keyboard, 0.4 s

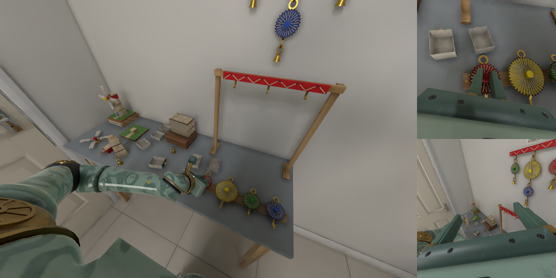R 214 -79 114, -54 8 84, 83 -9 55, 110. L -20 535 332, 44 71 55, 78 1 -63, 17. Base. Head 24 42. Camera 586, 0 67 74, 100 0 0

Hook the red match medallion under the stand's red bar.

L> d19 r32 w3 i5 l2 x3
